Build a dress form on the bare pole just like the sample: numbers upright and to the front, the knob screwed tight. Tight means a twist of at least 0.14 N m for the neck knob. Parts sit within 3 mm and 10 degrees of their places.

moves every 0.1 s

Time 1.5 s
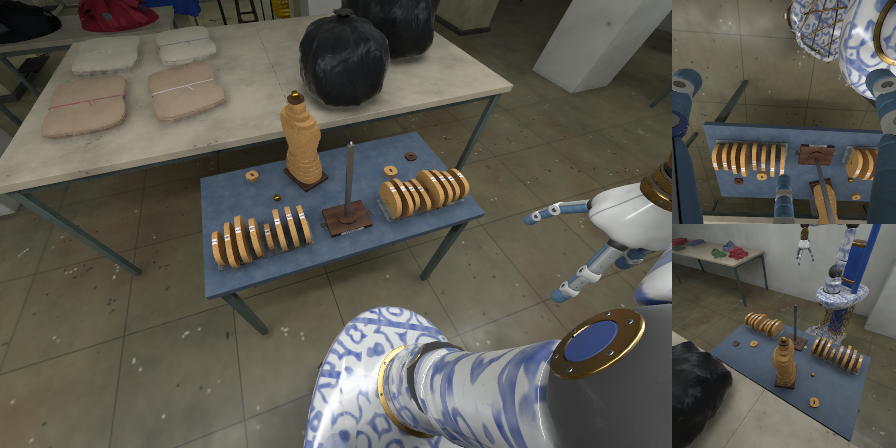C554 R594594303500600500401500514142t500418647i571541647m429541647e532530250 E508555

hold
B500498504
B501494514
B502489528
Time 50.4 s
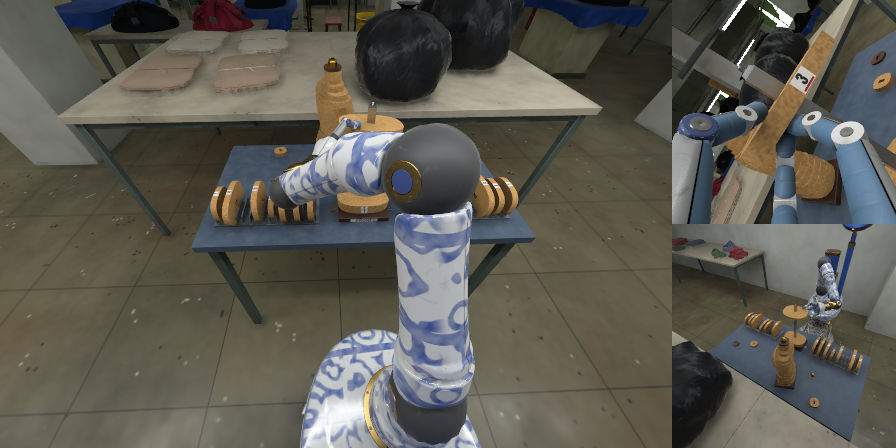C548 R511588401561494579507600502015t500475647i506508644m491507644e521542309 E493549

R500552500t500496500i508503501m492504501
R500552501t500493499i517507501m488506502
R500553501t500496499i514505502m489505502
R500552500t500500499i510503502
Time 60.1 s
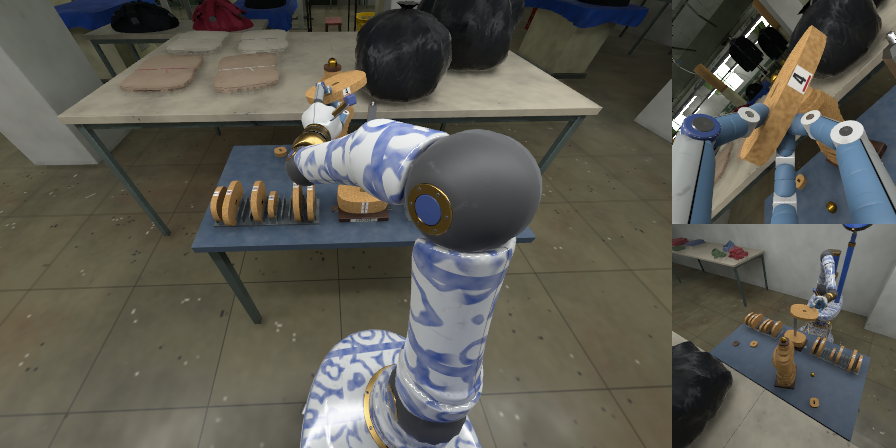C548 R496568412522493597524597501010t500478647i506506643m493505643e524535292 E493549

R528480479506525513500
R527486480505524513500
R522496484503520511500
R516505488502515508500
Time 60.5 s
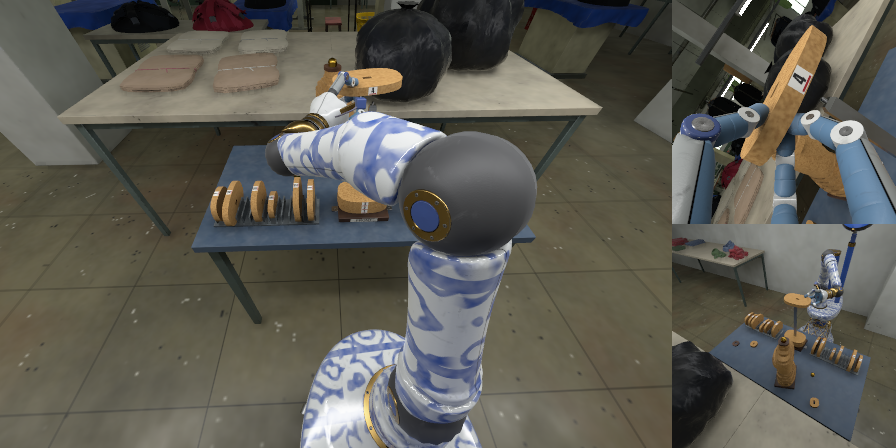C548 R509562403554494584507600503010t500478647i506506643m493505643e522535292 E493549

R507510494501509504500t500525487i498484494m501485495
R502510498
R500506500
R500502501500501500500
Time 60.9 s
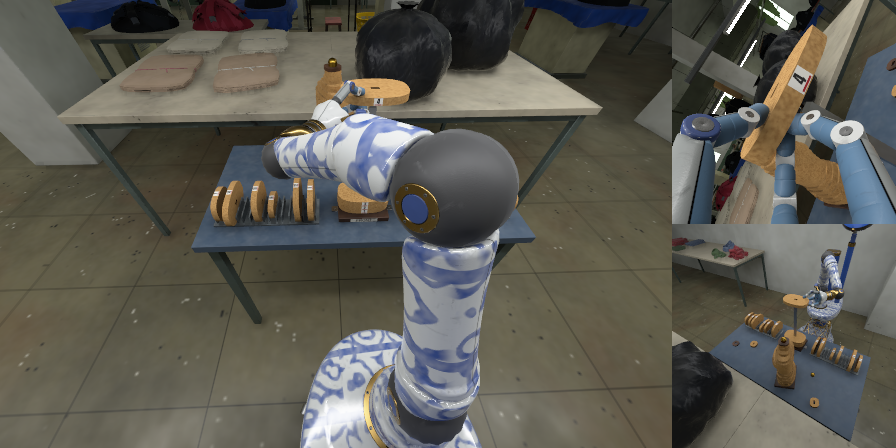C548 R511566401561495579504600503011t500478647i506506643m493506643e521536294 E493549

R500500501
hold
hold
R500501500
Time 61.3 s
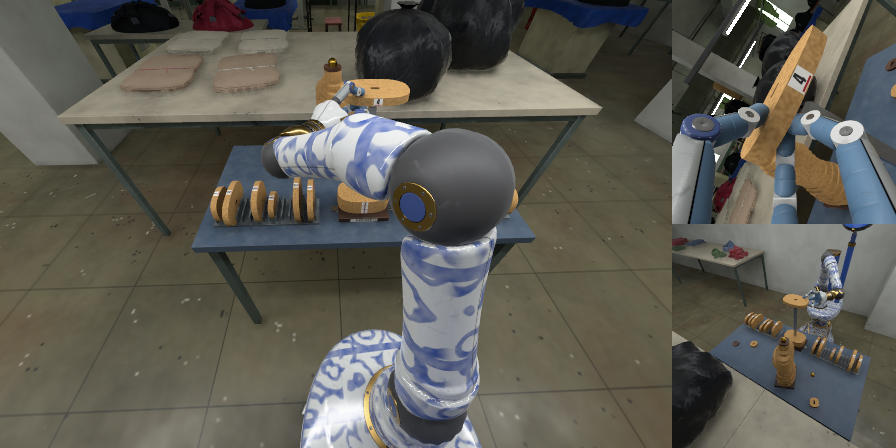C548 R511566402561495579503600503011t500478647i506506643m493506643e521536295 E493549

R500503500499501500500
R500506501499501499500
R500509501499501499500
R500511500
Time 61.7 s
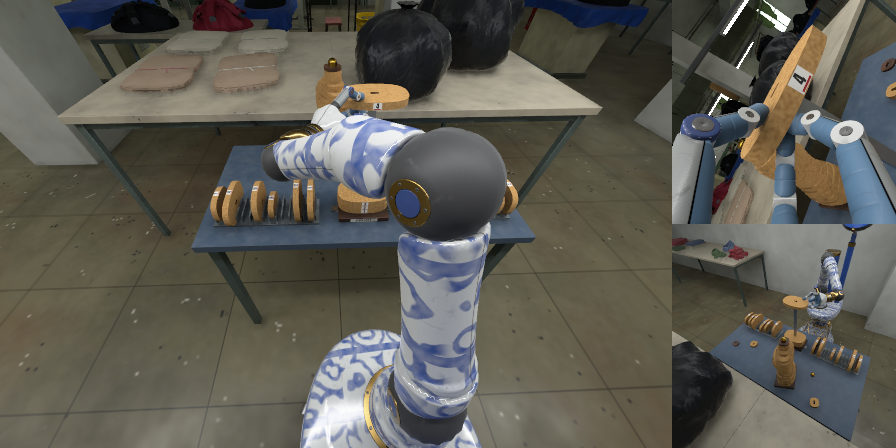C548 R511569402562496578504600501011t500478647i506506643m493506643e521537296 E493549

R500514500t500520490i496492496m503492496
R500518500t500507497i499496499m500496499
R500524500t500499500i501500500m499500500
R500535500t500498500i502500500m499500500
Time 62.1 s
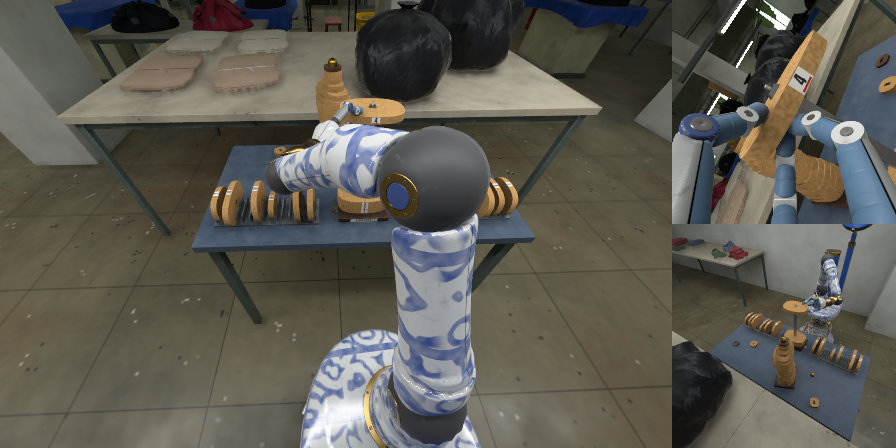C548 R511578402562496578504600502013t500476647i506507644m492507643e519538300 E493549

R500544501t500498500i502500500m498501500
R500548501t500499500i503501500m498501500
R500550500t500496500i508503501m492504501
R500550500t500494499i516507502m488506502
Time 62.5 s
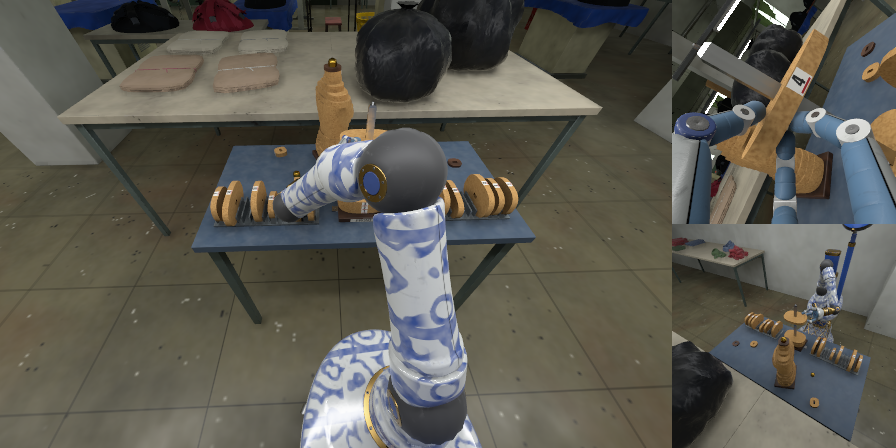C548 R511600402562495578505600502023t500472647i511509644m487509644e515544311 E493549

R500550500t500496499i513506502m489505502
R500549501t500500499i509504502m492503502
R501550501t500503500i504501501m495502501
R501548500m497501501
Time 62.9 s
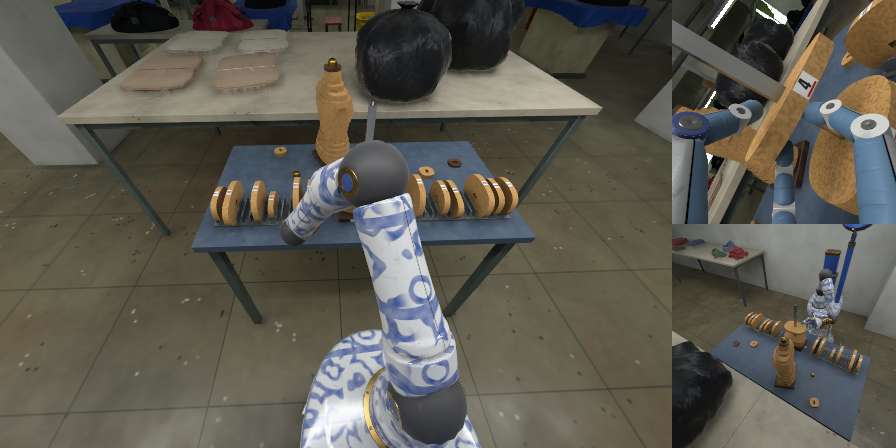C548 R511621402562495578505600502038t500471646i523514646m478513646e510555323 E493549

R500542500e493527524
R500530500499501501500
R500517500
R500507499
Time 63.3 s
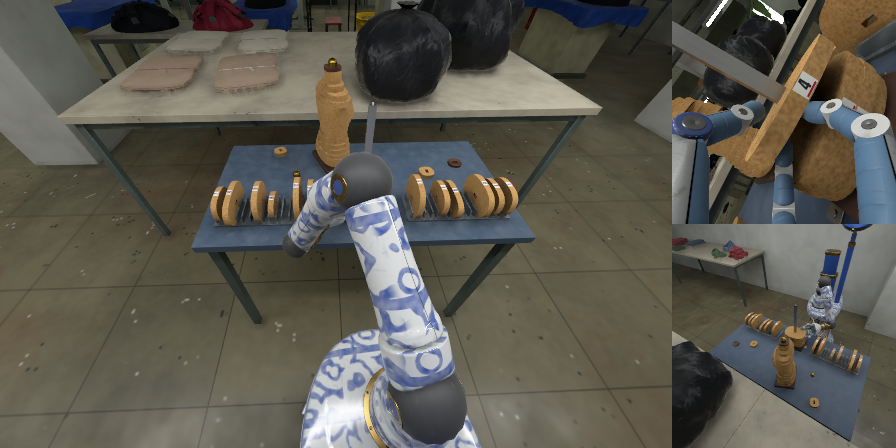C548 R511633402563496578504600502038t500472646i523514646m476513646e507565331 E493549

R500502500
hold
Rm500502500
R500500499m500503500
R499500495
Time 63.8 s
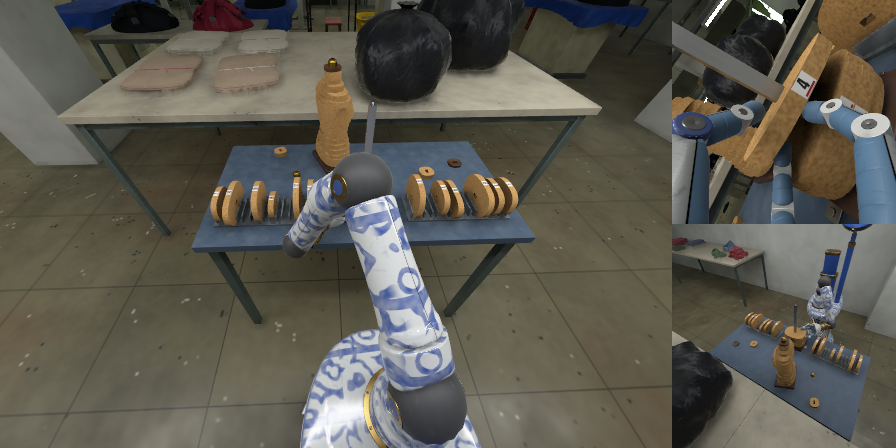C548 R511633401563496578504600502038t500472646i523514646m476512646e507565331 E493549

R497500490m500504500
R494499483m500504501
R492498478499499499500
R489494481497495498500m500501500
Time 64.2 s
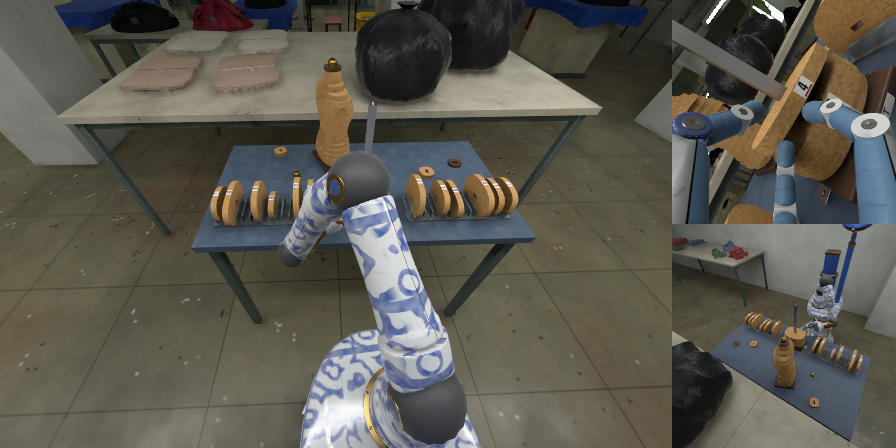C548 R508632394561497579505600500040t500472646i523514646m476516647e506563329 E493549

R488489488494491496500m500498500
R487484501490487493500
R487481513487482491500
R487483519486479490500
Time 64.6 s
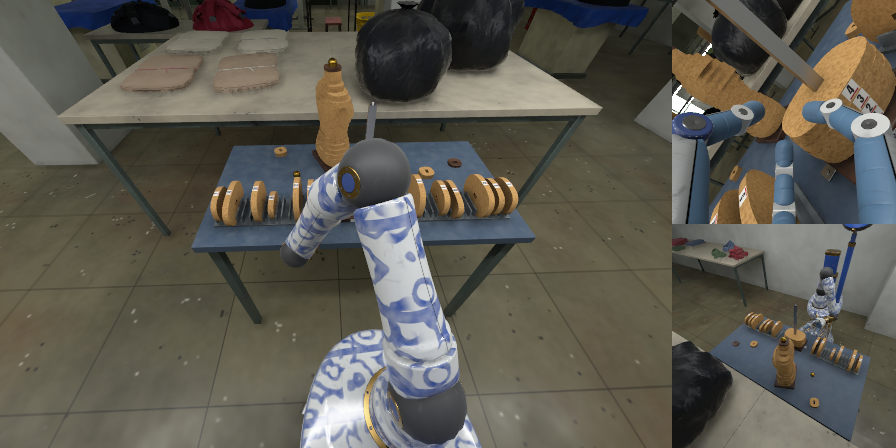C548 R502626396542505591517598487039t500472646i523514646m476514647e510553321 E493549

R488486522487479489500
R489491525487479488500
R490495526487478488500
R490498526487478487500
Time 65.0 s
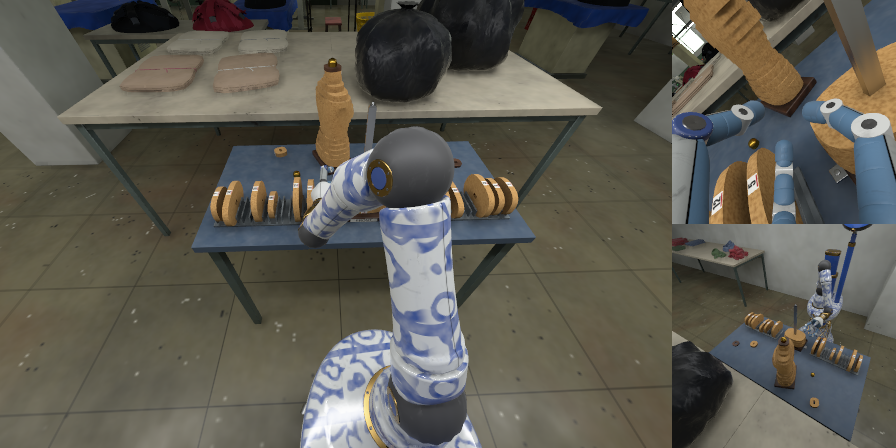C548 R496623407514519597540589477039t500472646i523514646m476514647e518545313 E493549

R490501527488478487500
R490503526488478487500
R490505525488478486500
R490507523489478486500
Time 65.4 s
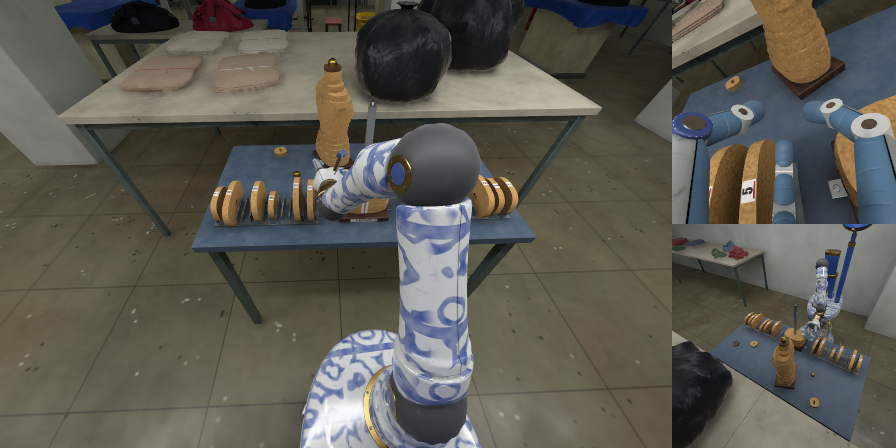C548 R490626418490535593564574479039t500472646i523514646m476514647e524544312 E493549

R490509522489479486500
R491510519489479486500
R492510516489479486500
R495509509488481484500
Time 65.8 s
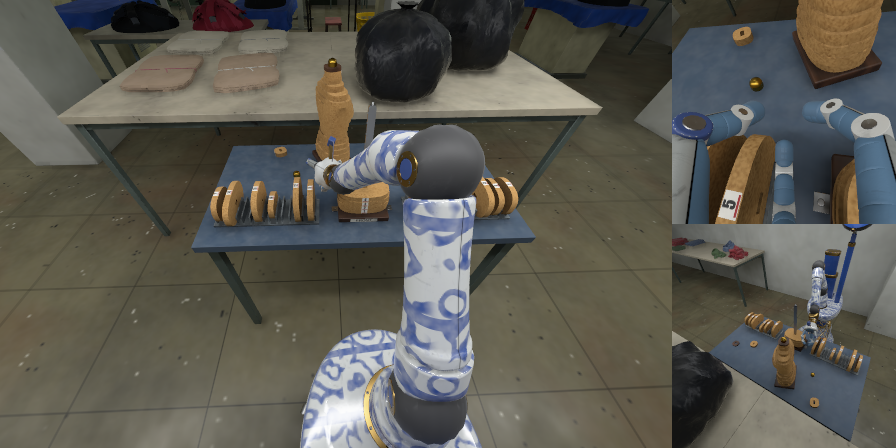C548 R485631425473554580583555491039t500472646i523514646m476514647e528546316 E493549

R495506501488482483500
R495499485488485482500
R495492470489488481500
R492483456491489481500
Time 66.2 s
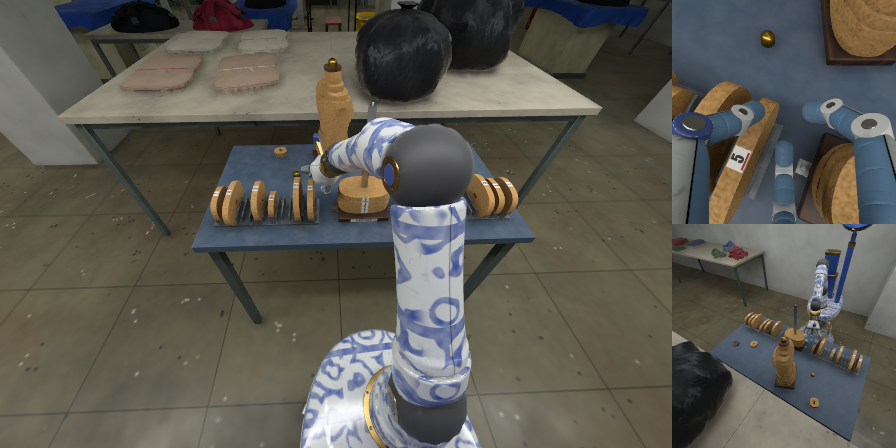C548 R483630416475574563596529504039t500472646i523514646m476514647e523544312 E493549

R492482450492491483500
R492489453496494487500
R492498462499495492500
R495504478499497496500
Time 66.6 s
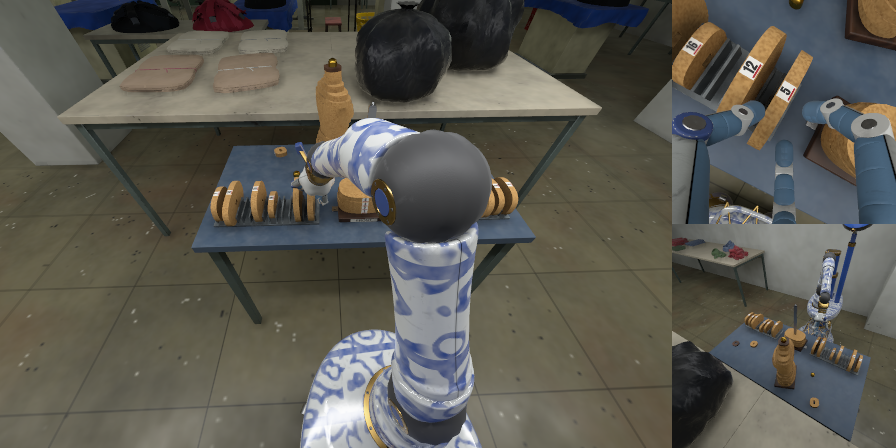C548 R480627398481580558598514513039t500472646i523514646m476514647e518537296 E493549

R498507492499499498500
R498506499
hold
R500500500
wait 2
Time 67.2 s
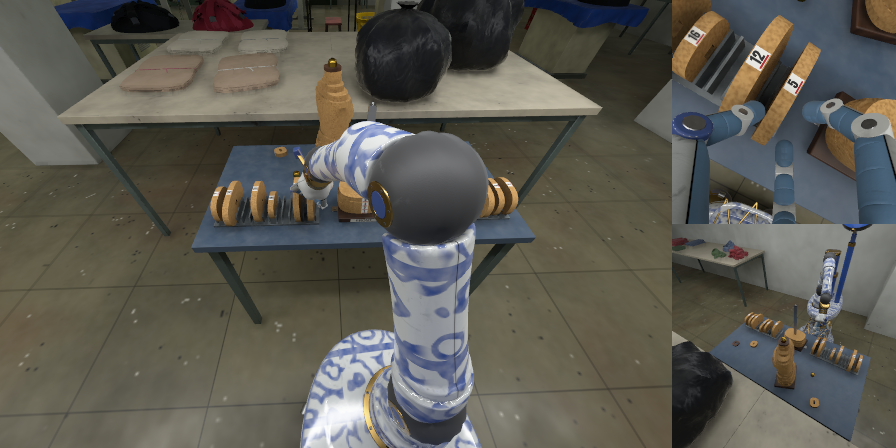C548 R479629397482580557598512513039t500472647i523514646m476514647e517537296 E493549

R501505502
R501511504
R500515505501501501500
R500516505
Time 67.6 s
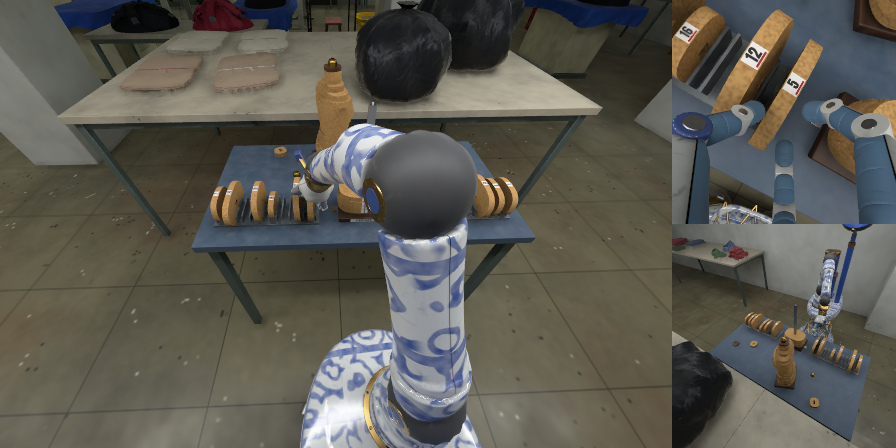C548 R479633398482580557598513513039t500472646i523514646m476514647e515538298 E493549

R500515504500500500500
R500512502
R501506501
hold
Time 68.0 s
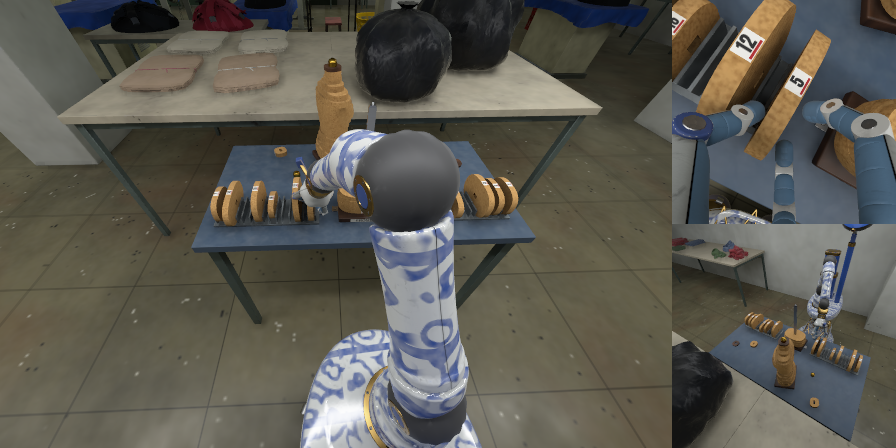C548 R480638399482580557598513513039t500472646i523514646m476514647e514540301 E493549

R500500500
Rt500503500i498499500m503498500
R500500500t500505500i496498500m505497500
Rt500505500
